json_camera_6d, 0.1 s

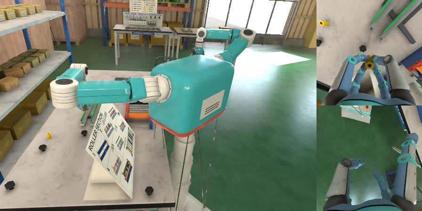R 278 -306 1474, -7 86 50, -21 -50 84, 32, tips 0 -23 123, 92 0 112, 0 23 123, -94 0 111. L -401 14 1093, -6 87 50, -3 -50 87, 12, tips 0 14 123, 14 0 123, 0 -12 122, -12 0 123. Base. Camera 1586, 6 -87 -49
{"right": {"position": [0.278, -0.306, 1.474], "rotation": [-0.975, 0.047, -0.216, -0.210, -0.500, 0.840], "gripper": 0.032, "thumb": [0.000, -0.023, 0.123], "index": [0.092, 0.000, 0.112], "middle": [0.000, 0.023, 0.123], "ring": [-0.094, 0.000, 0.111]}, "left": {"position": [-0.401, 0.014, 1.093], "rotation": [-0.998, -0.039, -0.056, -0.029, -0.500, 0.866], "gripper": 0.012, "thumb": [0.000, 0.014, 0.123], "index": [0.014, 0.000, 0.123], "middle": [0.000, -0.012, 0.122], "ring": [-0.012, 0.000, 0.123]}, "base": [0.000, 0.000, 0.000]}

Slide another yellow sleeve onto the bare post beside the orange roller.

{"right": {"position": [0.278, -0.306, 1.474], "rotation": [-0.975, 0.047, -0.216, -0.210, -0.499, 0.841], "gripper": 0.032, "thumb": [0.000, -0.022, 0.123], "index": [0.096, 0.000, 0.108], "middle": [0.000, 0.023, 0.123], "ring": [-0.097, 0.000, 0.108]}, "left": {"position": [-0.371, -0.013, 1.130], "rotation": [-0.997, -0.034, -0.063, -0.037, -0.500, 0.865], "gripper": 0.000, "thumb": [0.000, 0.002, 0.116], "index": [-0.003, 0.002, 0.113], "middle": [0.000, 0.003, 0.114], "ring": [0.005, 0.002, 0.114]}, "base": [0.000, 0.000, 0.000]}
